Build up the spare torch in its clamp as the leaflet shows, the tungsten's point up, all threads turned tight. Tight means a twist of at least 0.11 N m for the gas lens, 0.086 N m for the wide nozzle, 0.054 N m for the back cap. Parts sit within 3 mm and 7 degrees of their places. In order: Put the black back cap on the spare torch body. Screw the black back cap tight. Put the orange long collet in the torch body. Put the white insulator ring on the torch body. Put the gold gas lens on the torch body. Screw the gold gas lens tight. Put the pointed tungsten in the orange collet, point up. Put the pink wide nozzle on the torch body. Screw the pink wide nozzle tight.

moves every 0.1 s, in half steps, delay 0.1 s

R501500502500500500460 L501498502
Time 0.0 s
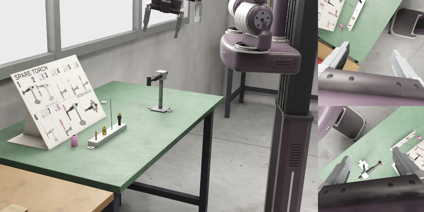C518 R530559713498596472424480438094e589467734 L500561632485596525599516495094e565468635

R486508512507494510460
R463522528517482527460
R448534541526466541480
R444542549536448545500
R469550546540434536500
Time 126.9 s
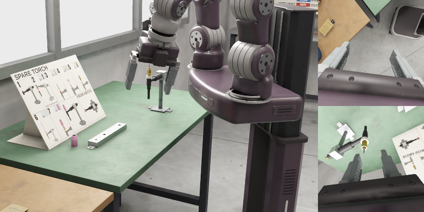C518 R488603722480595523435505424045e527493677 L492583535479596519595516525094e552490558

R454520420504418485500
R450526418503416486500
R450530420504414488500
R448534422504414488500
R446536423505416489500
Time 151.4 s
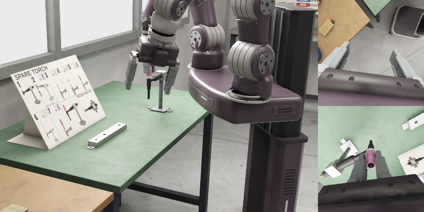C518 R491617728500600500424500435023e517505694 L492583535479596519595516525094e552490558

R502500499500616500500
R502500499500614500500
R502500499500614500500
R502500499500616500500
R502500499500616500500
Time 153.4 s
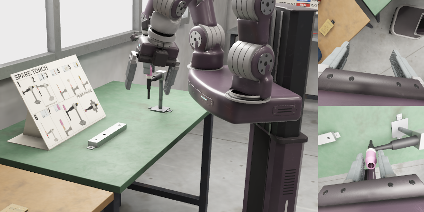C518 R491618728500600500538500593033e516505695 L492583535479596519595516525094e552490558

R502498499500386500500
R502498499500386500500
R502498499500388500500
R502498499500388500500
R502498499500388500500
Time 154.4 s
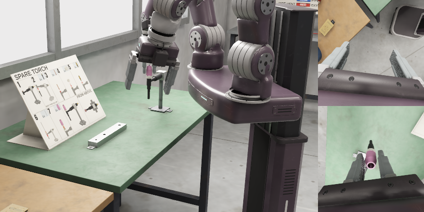C518 R491618728499600501401500488033e516505694 L492583535479596519595516525094e552490558

R502498499500388500500
R502498499500388500500
R502500499500386500500
R502500499500386500500
R502498499500394500500
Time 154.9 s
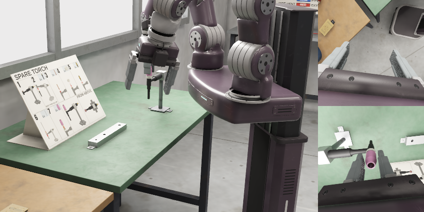C518 R491618728500600500476500403033e516505694 L492583535479596519595516525094e552490558

R500496500500436500500
R502498499500480500500
hold
hold
R500498500500518500485
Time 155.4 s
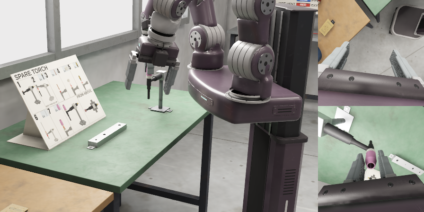C518 R491618728500600500526500403033e516505694 L492583535479596519595516525094e552490558

R500498500500540500500
R502498499501572502500
R502498499501600502500
R502498499500610500494
R502498499500612500500
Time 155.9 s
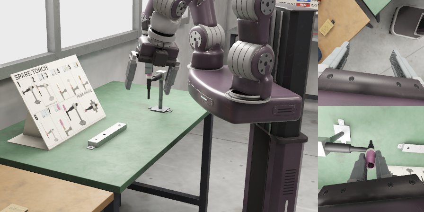C518 R491618728499600500474500404023e517505694 L492583535479596519595516525094e552490558

R502498499500614500500
R502498499500614500500
R502498499500612500500
R502498499500612500500
R502498499500614500500
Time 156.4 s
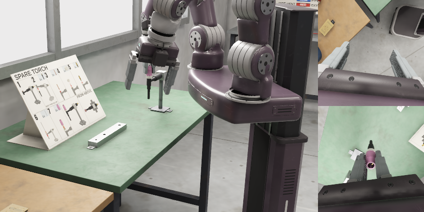C518 R491618728500600501405500469023e516505694 L492583535479596519595516525094e552490558

R502498499500614500500
R502498499500612500500
R502498499500612500500
R502498499500614500500
R502498499500614500500
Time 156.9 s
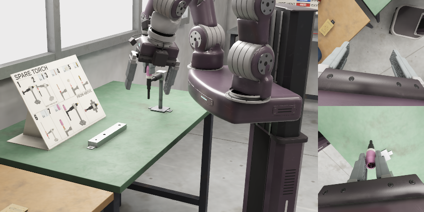C518 R491618728500600500436500577023e516505694 L492583535479596519595516525094e552490558

R502498499500616500500
R502498499500616500500
R500498500500614500500
R500498500500606500500
R500498500500564500500
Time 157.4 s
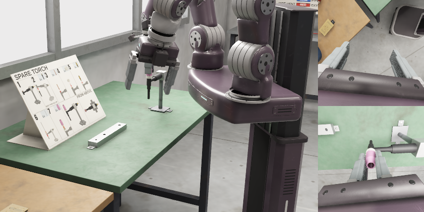C518 R491618728500600500540500592023e517505694 L492583535479596519595516525094e552490558

R502498499500524500500
hold
hold
R502498499500500500513
hold
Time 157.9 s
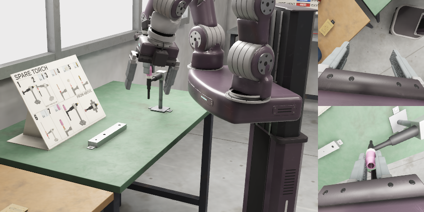C518 R491618728499600500564500577023e517505694 L492583535479596519595516525094e552490558

hold
hold
R502496499
R502478499
R502460499
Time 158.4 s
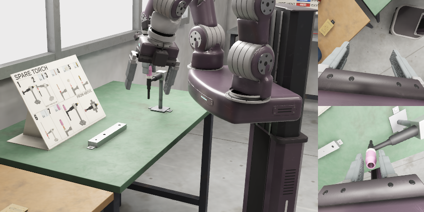C518 R491617728500600500564500577036e517505694 L492583535479596519595516525094e552490558

R502450499
R502446499500498500500
R500452500505484504500
R498462501512468506500
R498466504517458507500
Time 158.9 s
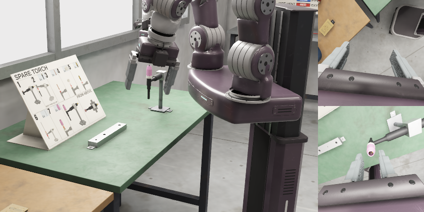C518 R491604728497600504557499582036e522499687 L492583535479596519595516525094e552490558

R498468504518454509500
R499474503516460506500
R499482503512472504500
R500492500507486503500
hold
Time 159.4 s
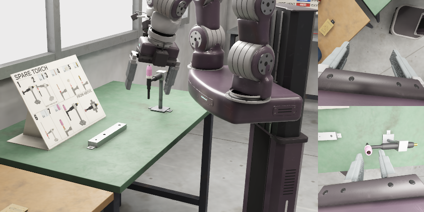C518 R490597729488598516527488596036e528495679 L492583535479596519595516525094e552490558

hold
hold
hold
hold
hold
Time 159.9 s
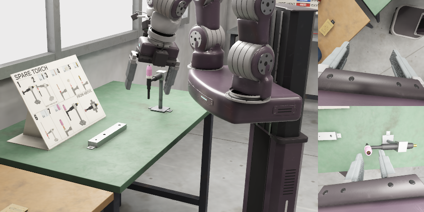C518 R490597729488598516527488596036e528495679 L492583535479596519595516525094e552490558

hold
hold
hold
hold
hold
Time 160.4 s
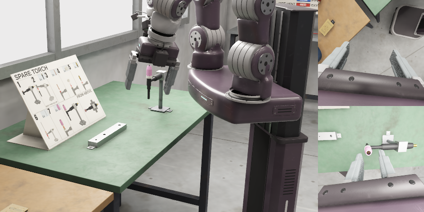C518 R490597729488598516527488596036e528495679 L492583535479596519595516525094e552490558

done
